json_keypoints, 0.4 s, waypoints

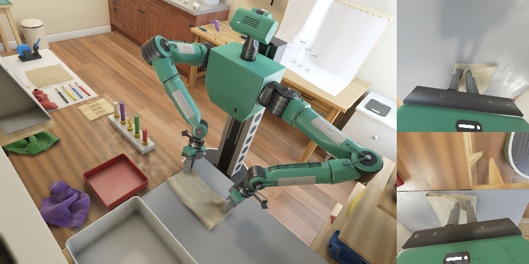R 469 111 825, 33 17 -93, -94 0 -34, 16. L 484 364 822, 34 -16 -93, 94 1 34, 16. Base. Camera 1036 570 1727, -58 -46 -67, -71 69 14
{"right": {"points": [429.0, 90.3, 936.6, 485.7, 110.7, 831.4, 452.1, 110.6, 819.3]}, "left": {"points": [443.0, 383.3, 933.5, 500.6, 364.0, 828.5, 467.1, 363.6, 816.2]}, "base": [0.0, 0.0, 0.000]}

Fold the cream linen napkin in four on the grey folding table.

{"right": {"points": [411.6, 87.4, 948.1, 470.2, 107.8, 843.4, 432.7, 107.7, 830.0]}, "left": {"points": [426.4, 384.1, 945.7, 485.9, 364.8, 841.4, 448.6, 364.4, 827.7]}, "base": [0.0, -0.1, 0.000]}
